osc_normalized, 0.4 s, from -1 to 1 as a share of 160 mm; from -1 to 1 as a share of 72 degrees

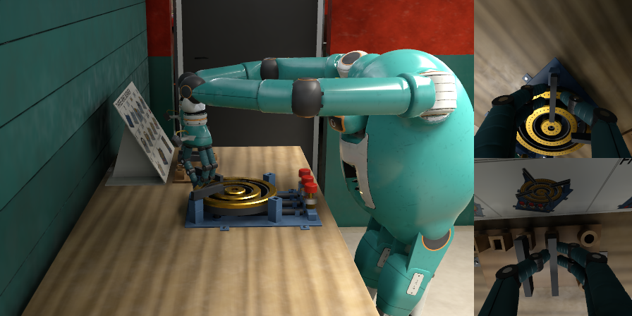R 550 -440 62, 5 -1 -100, -19 -98 0, 6, tips 0 -12 144, 12 11 146, -12 11 146. L 586 63 125, -3 2 -100, 55 -83 -3, 21, tips 0 20 145, 12 -18 146, -12 -19 146. Base. Camera 815 1586 628, -20 -94 -28, -98 21 0

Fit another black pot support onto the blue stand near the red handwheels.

[-0.001, -0.001, 0.021, 0.000, 0.000, 0.000, 1.00, 0.000, 0.000, 0.000, 0.000, 0.000, 0.000, 0.000, 0.000, 0.000, 0.000, 0.000, 0.000, 0.000, 0.000, 0.000, 0.66, 0.000, 0.000, 0.000, 0.000, 0.000, 0.000, 0.000, 0.000, 0.000, 0.000, 0.000, 0.000]
